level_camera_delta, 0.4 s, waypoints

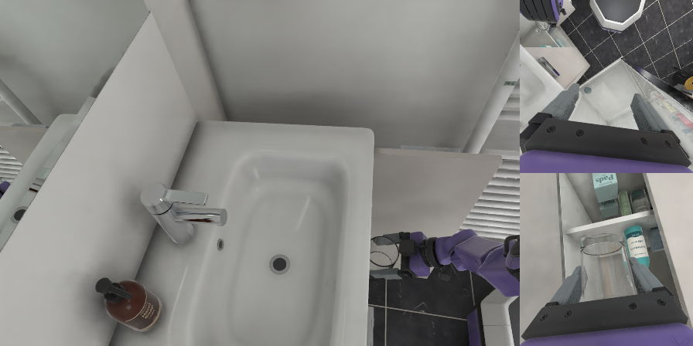R 165 926 364, -80 57 20, -24 0 -97, 80. L 299 332 -87, 0 100 0, 55 0 -83, 94. Camera 1441, -12 81 58, 99 15 0

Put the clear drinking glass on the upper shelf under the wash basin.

R450569516500505500475 L500500500
